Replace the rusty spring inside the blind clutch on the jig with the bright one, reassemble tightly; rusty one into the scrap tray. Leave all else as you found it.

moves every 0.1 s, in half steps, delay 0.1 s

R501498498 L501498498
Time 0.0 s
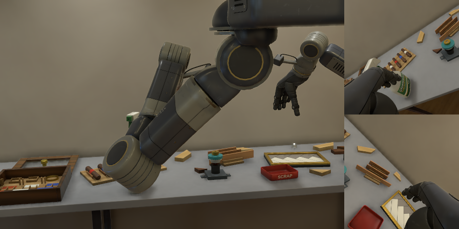C511 R594565578500600500472500596096t515488623i521606624m504606625r487607622l472604602e665556534 L498567529500600500528500404096t515512623i521394624m504394625r487393622l472396602e478565450

hold
Ri501500500r500489501l500498501
Ri502500500m501500500r500458494l502476507
Rm502500500r502436467l506446496
Rm502500500r503448447l507438468
Ri501500500r502476456l504462454
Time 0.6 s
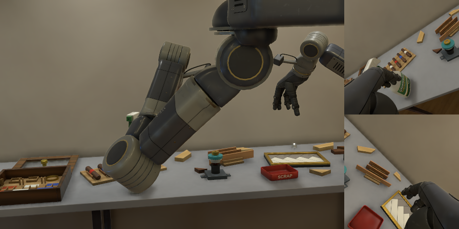C511 R594565578500600500472500596096t515488623i523605624m505606625r488551604l476564606e665556534 L498567529500600500528500404096t515512623i521394624m504394625r487393622l472396602e478565450

Rl502488462
Rl500500484
Rr500501495l501500494
Rr500500498l500500498 B502500505
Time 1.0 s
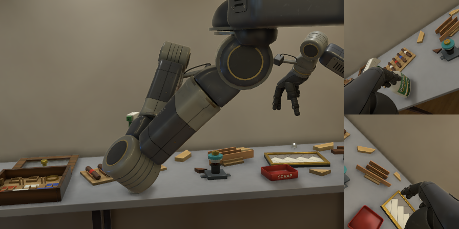C511 R594565578500600500472500596096t515488623i524605624m506606625r490540570l479539562e665556534 L498567529500600500528500404096t515512623i521394624m504394625r487393622l472396602e478565450

Rr500500498 B507500518
Rr500500498 B514500535
Rr500500498 B519500550
B523500560
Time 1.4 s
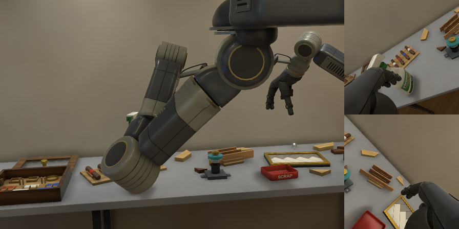C511 R583565581500600500465500594096t515488623i524605624m506606625r490540567l478539560e654556546 L491567526500600500535500406096t515512623i521394624m504394625r487393622l472396602e477565444

B525500564
B525501564
B522501558
B518500547
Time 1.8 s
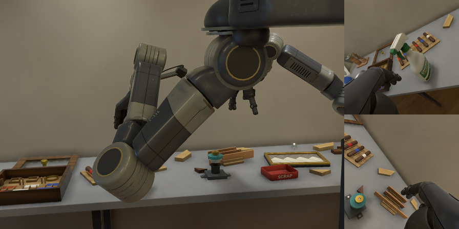C511 R553565588500600500447500585096t515488623i524605624m506606625r490540566l478539560e630556566 L473567516500600500552500415096t515512623i521394624m504394625r487393622l472396602e476565432

B512500532
B506500515
hold
hold
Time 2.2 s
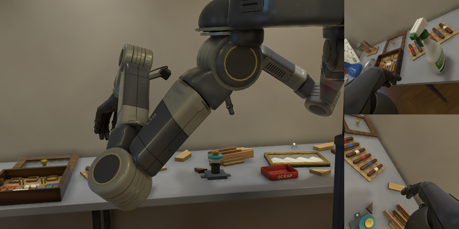C511 R539565588500600500441500580096t515488623i524605624m506606625r490540566l478539560e621556572 L466567510500600500559500419096t515512623i521394624m504394625r487393622l472396602e476566428

hold
hold
hold
hold
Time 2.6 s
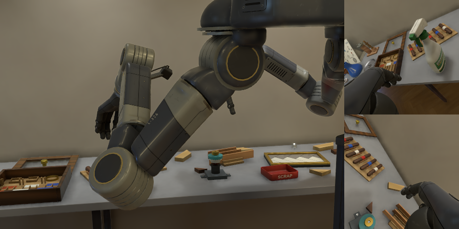C511 R540565588500600500441500581096t515488623i524605624m506606625r490540566l478539560e622556572 L467567510500600500559500419096t515512623i521394624m504394625r487393622l472396602e476565429

hold
hold
R496518494500498500500t500506501i500490501m500493500
R489542490500496500500t500512501i500485501m500488500
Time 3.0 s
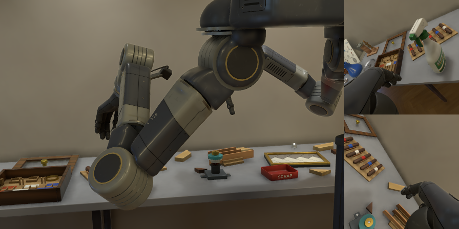C511 R540567588500600500440500580096t515489623i524603625m506605625r490540566l478539560e622557571 L467567510500600500559500419096t515512623i521394624m504394625r487393622l472396602e476565429

R484568488500494500500t500512501i500486500m500488500
R484584488502492501500t500513500i500489500m500488500
R489574490502492501500t500512500i500488500m500488500e517534468
R494552493t500513500i500487500m500488500e515520478
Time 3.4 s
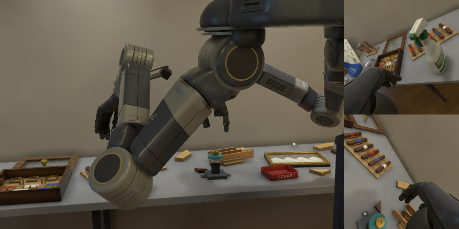C511 R536581586500600500437500577070t515503624i524587625m506591625r490540566l478539560e623564566 L467567510500600500559500419096t515512623i521394624m504394625r487393622l472396602e476565429

R500528496500498500500t500513500i500488500m500488500e508512488
Rt500511500i500494500m500488500
Rt500510500i500495500m500490500
Rt500502500i500496500m500495500
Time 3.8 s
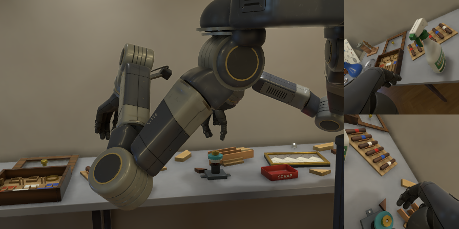C511 R536587585500600500435500576041t515518624i524574625m506575625r490540566l478539560e625567563 L467567510500600500559500419096t515512623i521394624m504394625r487393622l472396602e476566429

Rt500502500i500497500m500497500
Rt500503499i500498499m500497499
Rt501517496i499492498m500491497r500501498l501501498
R503496499t500504500i500498500m500498500r500501500l501500500
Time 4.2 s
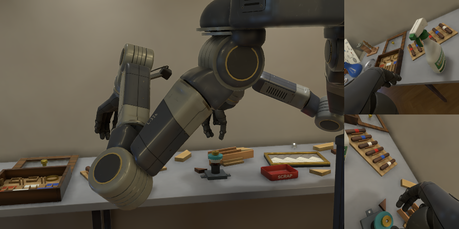C511 R536586585500600500435500576032t515522624i524570625m506570625r490540566l478539560e625567563 L467567510500600500559500419096t515512623i521394624m504394625r487393622l472396602e476565429

Rt501513497i499493499m500494498r500501498l501501498
Rt499492502i501505501m500505502r500500501l500500501
hold
hold
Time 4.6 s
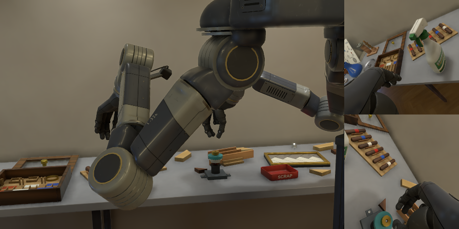C511 R536586585500600500435500576027t515527624i524569625m506569625r490540566l479539559e625567563 L467567510500600500559500419096t515512623i521394624m504394625r487393622l472396602e476565429

R503500499499542502500
R503500499499586502500
R499500497500604500500e406500507
R499500497500598500500
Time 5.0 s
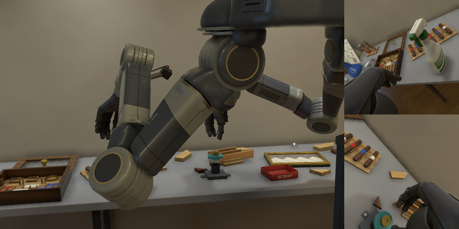C511 R536586585500600499481501598033t514523624i524571625m506571626r490540566l479539559e613568563 L467567510500600500559500419096t515512623i521394624m504394625r487393622l472396602e475565429

R501498498503562499500
hold
hold
R503498499500500500500
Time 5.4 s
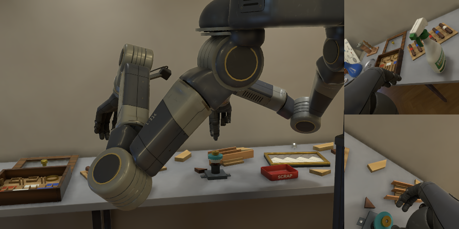C511 R536586585500600500508500600033t514523624i524571625m506571626r490540566l479539559e605568563 L467567510500600500559500419096t515512623i521394624m504394625r487393622l472396602e476565429

R501502498500502500500t501501500m500499500
R501520498500508500500t501507499i499498500m500497499r500500499
R501538498500514500500t500501500i500498500m500499500r500499500
R501548498500518500500t501507499i499497500m500496499r500500499l500500499
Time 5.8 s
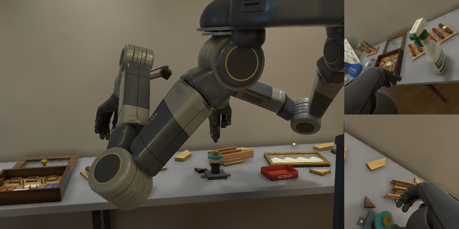C511 R536590585500600500514500599027t515527624i523570625m506569625r490540566l479539559e605569561 L467567510500600500559500419096t515512623i521394624m504394625r487393622l472396602e476565429

R502550501500520500500t500498500i500499500m501500500r500500501l501500500e496512485
R503542499499514502500m500501500e498508490
R503528499500508500500i500501500l500500501
R503520499500504500500
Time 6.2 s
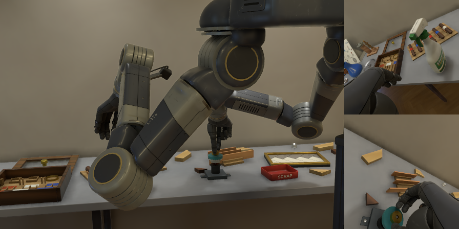C511 R536599585500600500524500597028t515526624i523568625m506569625r490540566l479539559e604571559 L467567510500600500559500419096t515512623i521394624m504394625r487393622l472396602e476565429

R501516498
hold
R501506498r500500499
Ri501500501
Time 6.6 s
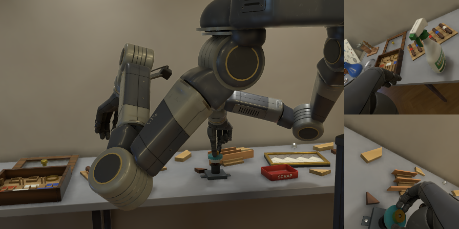C511 R536601585500600501525500597029t515525624i523569625m506569625r490540567l478539560e605572558 L467567510500600500559500419096t515512623i521394624m504394625r487393622l472396602e476565429

Ri501501501m501500501
R503504499t500503501i501498501m501497501
R503502499t500504500i500496500m500496500
R505498498t500499500i500495500m500495500
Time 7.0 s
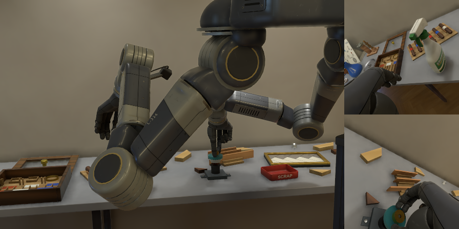C511 R536601585500600501525499597027t515525625i524567626m507567625r490540566l478539560e605572558 L467567510500600500559500419096t515512623i521394624m504394625r487393622l472396602e476566429

R505498498498498499500i500494500m500495500
Rt500499500i500495500m500495500
R501498498499498502500i500500499m500495500
R501498498499496502500i500501499m500495500
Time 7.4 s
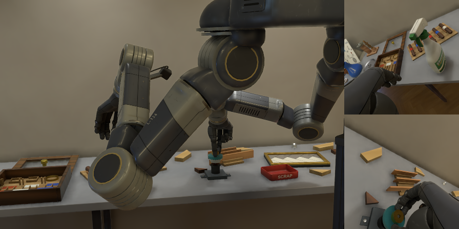C511 R536601585500600500525500597023t515524624i524563626m506562625r490540566l478539560e605572558 L467567510500600500559500419096t515512623i521394624m504394625r487393622l472396602e475565429

R502498496500494500500t500505499i499495499m500498499l501500499
R502500496500490500500t501515496i499490498m499494496r500500498l501500498
R501500498500472500500t502524492i498485496m499489494r500500497l501500497
R501498498500450500500t503525491i497484495m499487494r500500497e547500502
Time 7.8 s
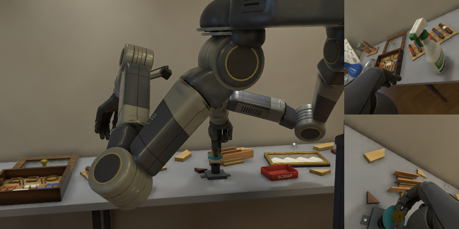C511 R536601585500600500513500599016t515529623i524562625m506560625r490540564l479539558e608573558 L467567510500600500559500419096t515512623i521394624m504394625r487393622l472396602e475565429

R501498498500424500500t502525491r500500497l501500497
R500498500500402500500i497484494r500500497e591494498
R501498498500394500500r500500497l500500498
R501500498499394502500r500500497l500500498e584470513
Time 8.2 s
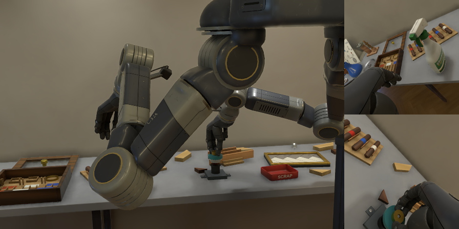C511 R536601586500600500457500590016t515530623i524562626m506559625r490540561l479539555e621572558 L467567510500600500559500419096t515512623i521394624m504394625r487393622l472396602e476565429

R501500498499396502500
R501500498500400500500r500501497l500501498
R502500496500404500500
R502500496500406500500
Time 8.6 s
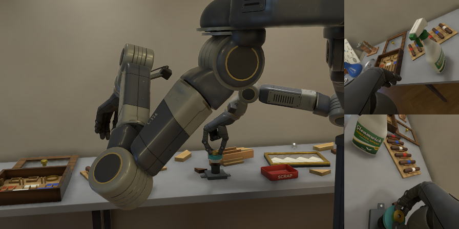C511 R536601586500600500406500535015t515530623i524561625m506559625r490540558l479540553e636564562 L467567510500600500559500419096t515512623i521394624m504394625r487393622l472396602e476566429

R502500496498406499500r500501499l500501498
R502498496498404499500
R504498497498400499500
R504498497500394500500r499501499l500501500
